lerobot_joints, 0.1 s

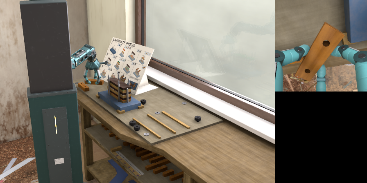R joints 45 11 90 13 -63 160, 398 -292 99, 0 0 -100, -89 46 0, 41, tips 0 -33 153, 23 14 151, -23 13 151. Torso joints 788. Base. Camera -1848 64 926, 89 -26 -37, -28 -96 0
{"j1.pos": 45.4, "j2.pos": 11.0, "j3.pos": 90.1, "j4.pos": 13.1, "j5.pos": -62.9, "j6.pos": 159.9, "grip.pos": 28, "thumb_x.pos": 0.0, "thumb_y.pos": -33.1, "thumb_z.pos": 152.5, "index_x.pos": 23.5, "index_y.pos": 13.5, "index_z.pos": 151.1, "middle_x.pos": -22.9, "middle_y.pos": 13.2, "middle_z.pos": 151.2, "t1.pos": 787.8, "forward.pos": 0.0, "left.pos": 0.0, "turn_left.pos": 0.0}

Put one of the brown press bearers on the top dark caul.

{"j1.pos": 48.0, "j2.pos": 11.8, "j3.pos": 97.2, "j4.pos": 16.0, "j5.pos": -72.0, "j6.pos": 156.4, "grip.pos": 18, "thumb_x.pos": 0.0, "thumb_y.pos": -18.2, "thumb_z.pos": 147.5, "index_x.pos": 21.4, "index_y.pos": 4.5, "index_z.pos": 149.1, "middle_x.pos": -18.9, "middle_y.pos": 3.2, "middle_z.pos": 148.0, "t1.pos": 787.8, "forward.pos": 0.1, "left.pos": 0.0, "turn_left.pos": 0.0}
